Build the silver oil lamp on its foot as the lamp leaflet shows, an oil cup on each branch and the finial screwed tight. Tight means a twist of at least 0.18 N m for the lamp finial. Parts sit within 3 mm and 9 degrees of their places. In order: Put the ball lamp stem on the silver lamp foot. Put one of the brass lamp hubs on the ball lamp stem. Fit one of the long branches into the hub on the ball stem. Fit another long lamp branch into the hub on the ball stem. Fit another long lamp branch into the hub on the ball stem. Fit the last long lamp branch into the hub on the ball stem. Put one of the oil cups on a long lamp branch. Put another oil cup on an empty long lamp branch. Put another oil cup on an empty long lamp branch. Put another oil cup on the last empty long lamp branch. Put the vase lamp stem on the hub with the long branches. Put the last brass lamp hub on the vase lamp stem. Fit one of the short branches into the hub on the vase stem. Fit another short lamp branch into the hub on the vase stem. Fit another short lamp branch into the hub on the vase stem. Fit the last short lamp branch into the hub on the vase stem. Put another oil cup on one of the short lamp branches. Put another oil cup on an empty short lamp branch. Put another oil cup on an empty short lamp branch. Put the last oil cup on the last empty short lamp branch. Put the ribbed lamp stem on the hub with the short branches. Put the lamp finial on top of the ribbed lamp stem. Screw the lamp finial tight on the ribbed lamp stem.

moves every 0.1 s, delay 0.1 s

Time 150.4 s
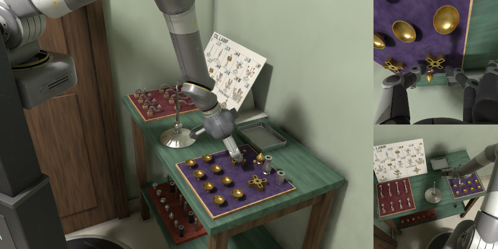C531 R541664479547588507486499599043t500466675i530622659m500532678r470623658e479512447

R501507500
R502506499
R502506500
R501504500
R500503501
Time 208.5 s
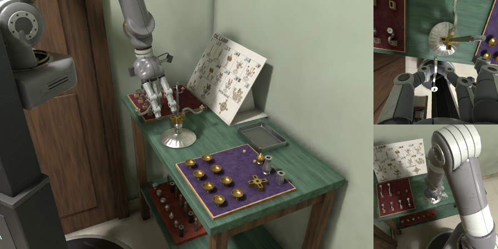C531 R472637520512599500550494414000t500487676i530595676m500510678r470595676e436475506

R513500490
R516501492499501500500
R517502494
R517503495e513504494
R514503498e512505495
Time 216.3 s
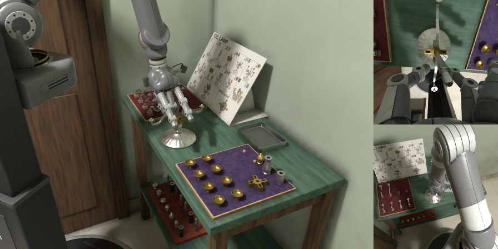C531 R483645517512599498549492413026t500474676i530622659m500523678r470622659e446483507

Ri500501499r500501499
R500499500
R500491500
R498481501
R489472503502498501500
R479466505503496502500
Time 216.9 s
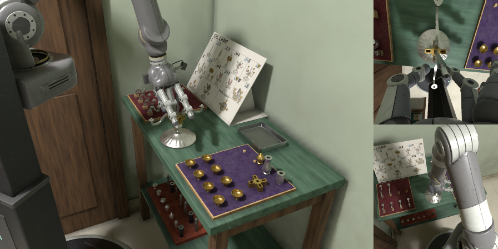C531 R483641517512599498549492413026t500474676i530624657m500523678r470624657e443479505

R474463508504495502500
R472463513504494503500
R477472516502490503500
R485483520501484501500
R488490522500482501500
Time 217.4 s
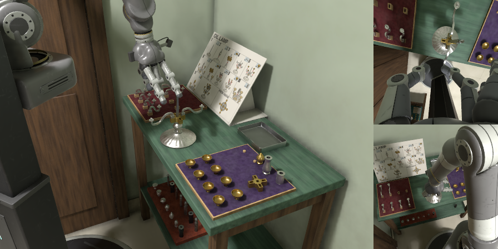C531 R470622523509599505559499419026t500474676i530624657m500523678r470624657e429465491

R488490522500482501500
R488490521500482501500
R489491521500482500500
R491493520501482500500
R492494519501482501500
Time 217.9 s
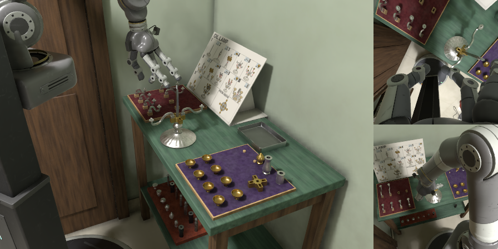C531 R463617535507599508583499444026t500474676i530624657m500523678r470624657e425464490

R497497518501482501500
R502502519501482500500
R503505519501482500500e518508503
R503504519501482500500
R503503519501482500500
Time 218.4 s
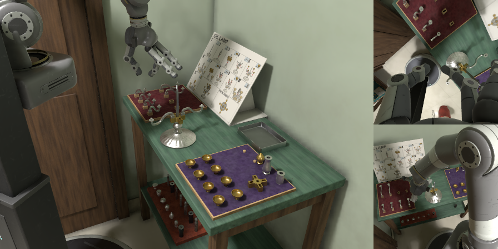C531 R462616545503599511597500476026t500474676i530624657m500523678r470624657e430466491

R503504519501482500500
R503505519501483500500
R504504518501483500500
R504504518501482500500
R503504519501482500500
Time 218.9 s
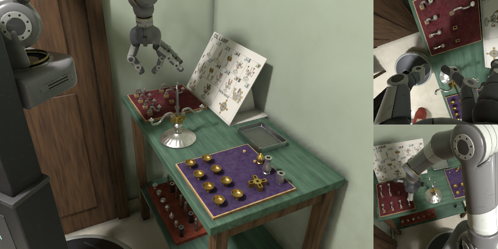C531 R463619557498599512599500514026t500474676i530624657m500523678r470624657e440472495

R503504519501483500500
R503503519501482500500
R503505519501482500500
R504508519501483500500
R504511519501482500500
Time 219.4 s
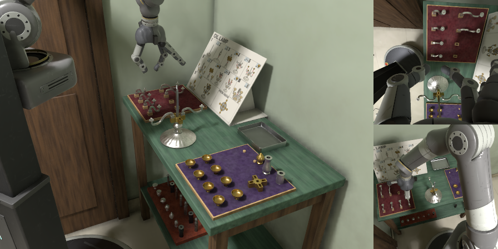C531 R465621566494599512590499545026t500474676i530624657m500523678r470624657e446478497

R505512519501482500500
R505512519500482500500e519522509
R505511520500482500500e517523509
R506511520501483500500e514522510
R506510520501483500500e513521512
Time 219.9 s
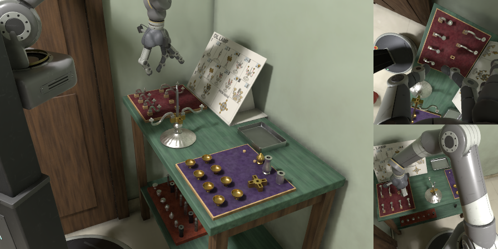C531 R467627576490599510569500573026t500474676i530624657m500523678r470624657e456489503

R506510520501482500500
R506511520500482500500
R507512519500482500500
R507512519501482500500
R507511520501483500500
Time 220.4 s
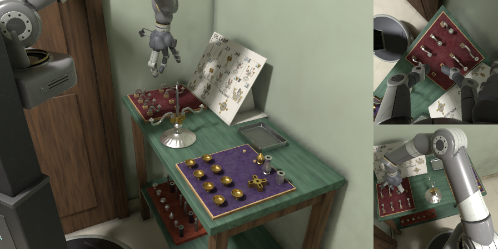C531 R471634588486599506536500593026t500474676i530624657m500523678r470624657e463505511

R507510520501483500500
R506511518500482500500
R506513515500482500500
R507515513501483500500
R507515512501482500500
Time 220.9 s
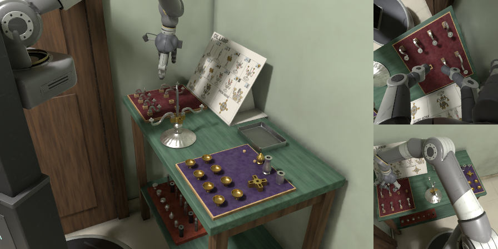C531 R475640597484599501506500600026t500474676i530624657m500523678r470624657e465516518

R506514512500482500500
R506514513500482500500
R507515513500483500500
R507515512500483500500
R506517509501487500500
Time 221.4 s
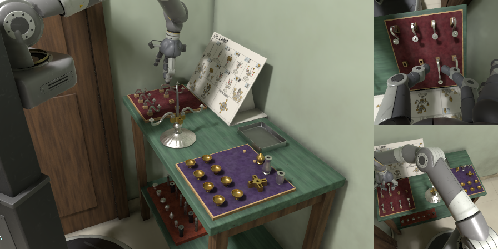C531 R478648604483598496472499596026t500474676i530624657m500523678r470624657e464530527

R504519507501492500500
R504517505500496499500
R502514504
R501508502
hold
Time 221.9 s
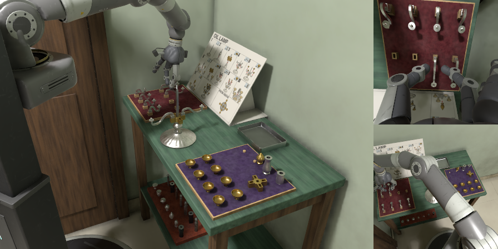C531 R481658607484598493458499591026t500474676i530624657m500523678r470624657e461542532

hold
hold
R500502500
R500503499
R500505498
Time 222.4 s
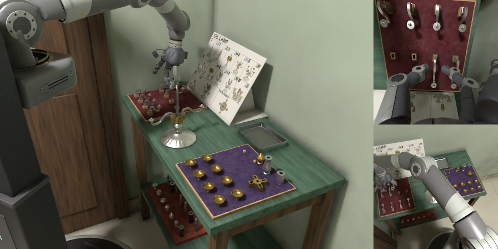C531 R481658607484599494458499591026t500474676i530624657m500523678r470624657e461542532

R500506498
R500506499
R500506500
R500506500
R500505500
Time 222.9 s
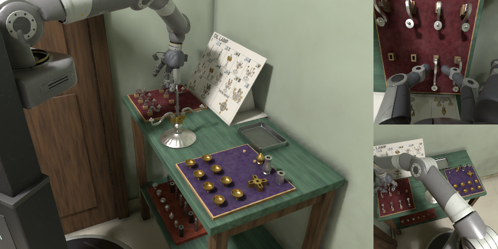C531 R481661607484599494458499591026t500474676i530624657m500523678r470624657e461544532

hold
R500501500
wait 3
Rt500505500m500495500
hold
Rt500505500m500494500
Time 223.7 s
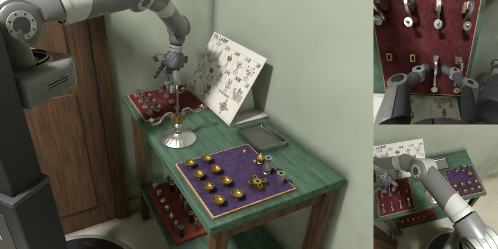C531 R481663607484599494458499591024t500475676i530624657m500522678r470624657e461545532

Rt500505500m500494500
Rt500505500m500494500
Rt500505500m500494500
Rt500505500m500494500
Rt500505500m500494500
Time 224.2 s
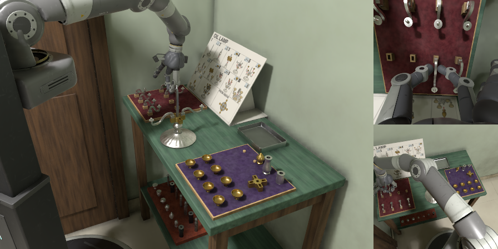C531 R481663607484599494458499591007t500483676i530624657m500513678r470624657e461545532

Rt500505500m500499500
Rt500506497i500498502m500489495r500498502
Rt500512494i500494505m500478489r500493506
Rt500517491i500493506m500470483r500493506
Ri500492506r500492506
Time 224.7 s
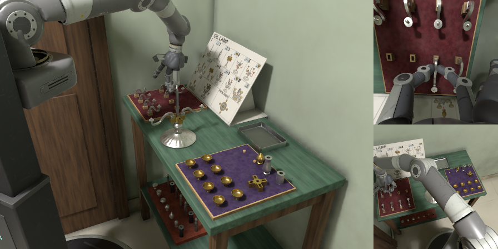C531 R481663607484599494458499591001t500486676i530622659m500510678r470622659e461545532

Rt500518491i500492506m500471484r500492506
Rt500517492i500492506r500492506
Ri500492505r500492505
Ri500492505r500492505
Ri500492505r500492505
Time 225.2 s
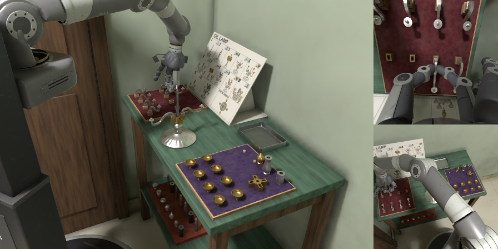C531 R481663607484599494458499591000t500487675i530610668m500510678r470610669e461545532

Ri500492505r500492505
R501499499i500491504
hold
Ri500495502r500499500
hold
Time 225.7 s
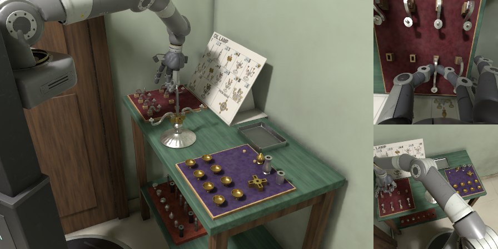C531 R481663607484599494458499591000t500487675i530597675m500510678r470600675e461545532

hold
Ri500511494r500511493
hold
Ri500511494r500511493
Ri500511493r500511493
Ri500511493r500511492
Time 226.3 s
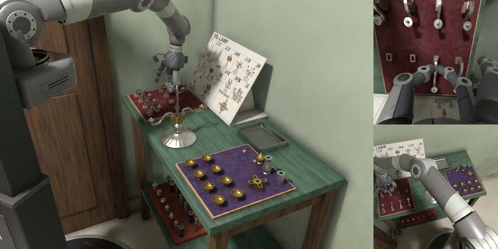C531 R481663607484599494458499591000t500487675i530605670m500510678r470609668e461545532

Ri500511492r500510492
Ri500509493r500509492
Ri500507495r500506495
hold
hold
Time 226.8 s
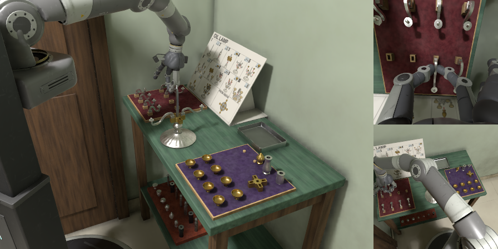C531 R481663607484599494458499591000t500487675i530621660m500510678r470624657e461545532

R500498500
R500496500
R500494499
R500493498e504496495
R500491499e503495496
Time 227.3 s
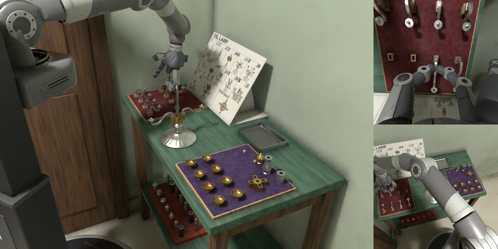C531 R481661607484599494458499591000t500487675i530623659m500510678r470625656e461544532

R502489498500501500500
R503481493500503500500
R506474486500506500500
R511472477500510500500
R514477469500512500500
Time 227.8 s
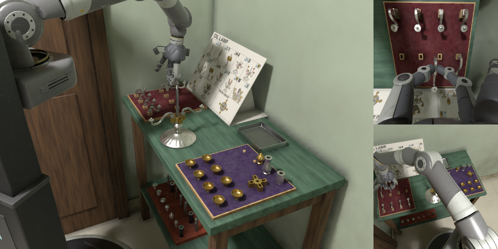C531 R483651602484599495464499593000t500487675i530623659m500510678r470625656e465536527

R515479467499513500500
R515480468499513500500
R515481469500513500500
R516481469500513500500
R517481468499513500500
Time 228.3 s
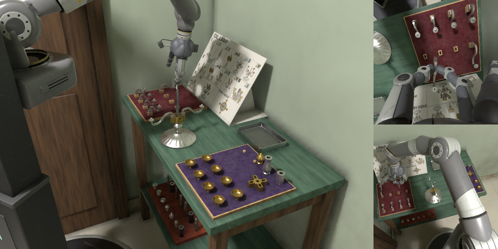C531 R492640585485599500489499599000t500487675i530623659m500510678r470625656e470519512

R517482468499514500500e505480471
R517486466500514500500
R518490465500514500500
R519493463499515500500
R520493464499515500500
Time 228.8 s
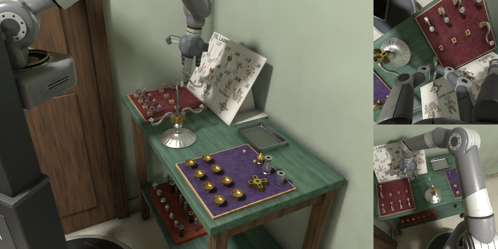C531 R501633566486599503516499599000t500487675i530623659m500510678r470625656e473507496

R520493463500514500500
R520494463500514500500
R519494463499515500500
R517494465499515500500
R512496465499515499500
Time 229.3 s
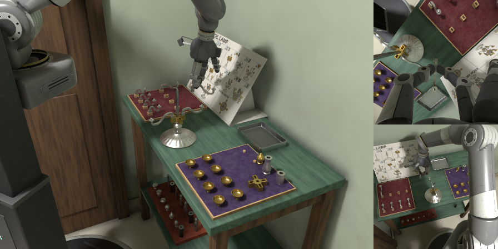C531 R513629544488599507546499589000t500487675i530623659m500510678r470625656e472499481

R507499464499515499500
R502503464499516499500e496490478
R498506464500517500500e496490478
R496506465500517500500e494489482
R496504467499516500500
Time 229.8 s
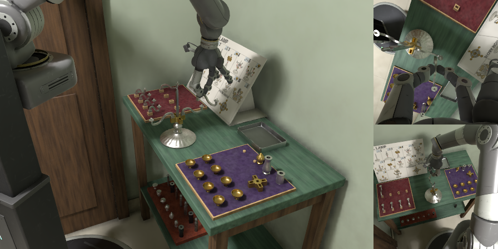C531 R514631526491599510569499572000t500487675i530623659m500510678r470625656e471494471

R497503470499514499500
R498503474499513499500
R499502481500509500500
R498501489500506500500
R499500494
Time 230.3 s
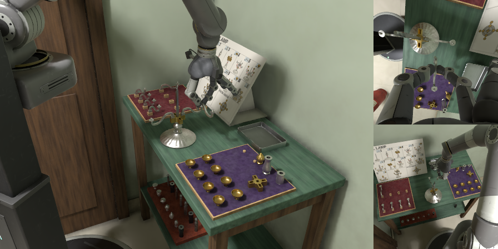C531 R513632513494599511584499554000t500487675i530623659m500510678r470625656e467490465

hold
hold
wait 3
R499500501
hold
hold
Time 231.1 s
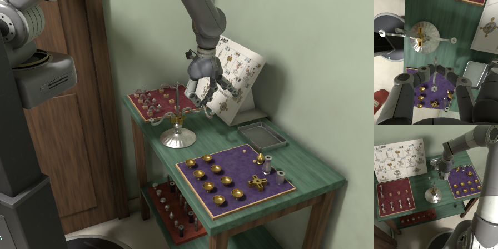C531 R513632512495599510585499553000t500487675i530623659m500510678r470625656e467489465

R500500500
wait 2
R496501500500501500500
R491502500501502499500
R486504500501502498500
R482505498501502497500
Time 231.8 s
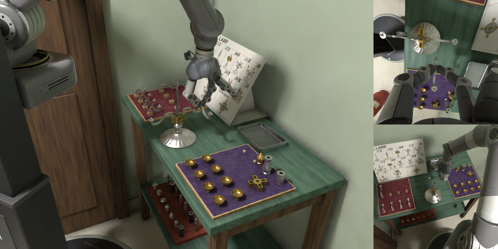C531 R511633512495599511585498552000t500487675i530623659m500510678r470625656e466488465

R481505498501502497500
R481505497501502497500
R481505498501502497500
R481506500
R484506502500501499500
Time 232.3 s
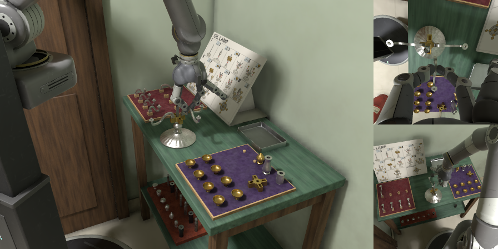C531 R501636511501599513587492548000t500487675i530623659m500510678r470625656e462484467

R489506503
R494505503
R499505501
R500503500
R500501500
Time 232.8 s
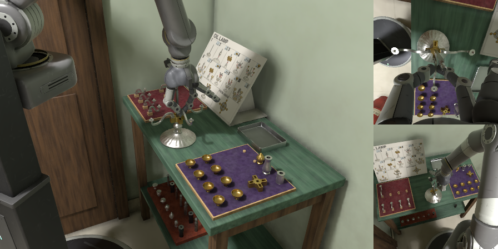C531 R496640512502599513588492548000t500487675i530623659m500510678r470625656e462484470

hold
hold
R501500500
R501501500
hold
R500501501
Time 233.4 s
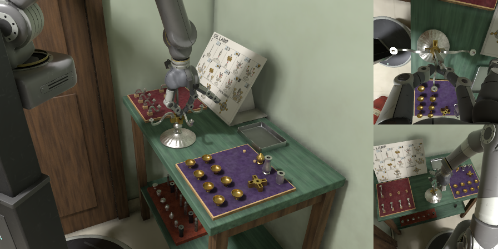C531 R496640512502599513588492548000t500487675i530623659m500510678r470625656e463485471

hold
hold
R500500500
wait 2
R500500499
R500500498
hold
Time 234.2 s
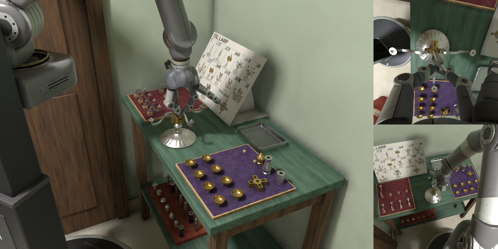C531 R496641512502599513588492548000t500487675i530623659m500510678r470625656e463485471

hold
hold
R499500499
hold
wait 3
R501499501
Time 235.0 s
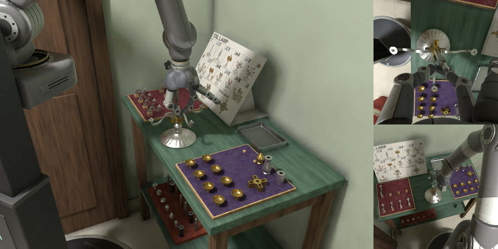C531 R496641512502599513588492548000t500487675i530623659m500510678r470625656e463485470

R501500501
hold
hold
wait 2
R500500501
hold
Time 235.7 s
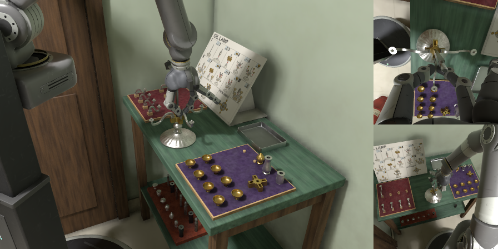C531 R496641512502599513588492548000t500487675i530623659m500510678r470625656e463485471

R500501500
hold
R500501500
R500501500
hold
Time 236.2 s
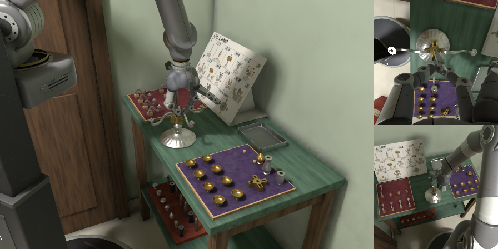C531 R496642512502599513588492548000t500487675i530623659m500510678r470625656e463486471

hold
R500500500
hold
R500500500
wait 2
R500500499
hold
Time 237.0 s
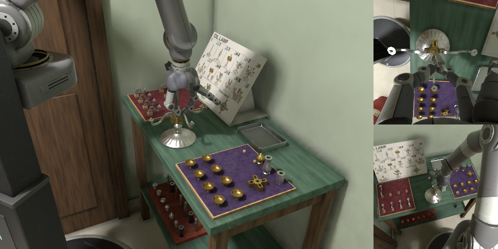C531 R496642512502599513588492548000t500487675i530623659m500510678r470625656e464486471

R499500499
hold
R499501500
hold
R500501500
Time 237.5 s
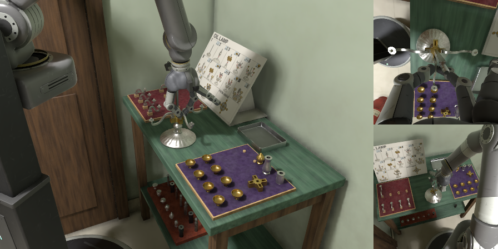C531 R496642512502599513588492548000t500487675i530623659m500510678r470625656e464486471

hold
hold
hold
R500500500
R500501501
R500502501
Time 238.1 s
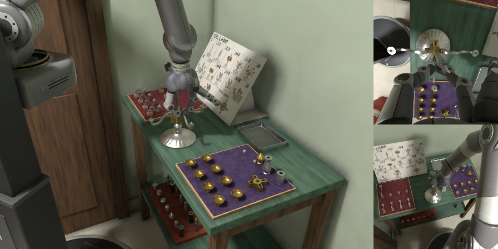C531 R496643512502599513588492548000t500487675i530623659m500510678r470625656e464486471

hold
R499501500
R500502500
R500502500
R500502500
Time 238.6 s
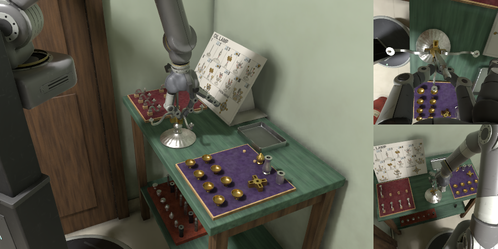C531 R496644513502599513588492548000t500487675i530623659m500510678r470625656e465487472

R499502500
hold
R500501500
R500502499
hold
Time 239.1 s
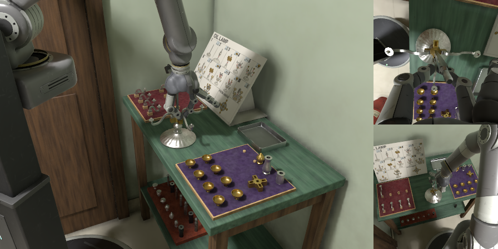C531 R496645512502599513588492548000t500487675i530623659m500510678r470625656e465488472

R499502500
hold
R500500500
hold
hold
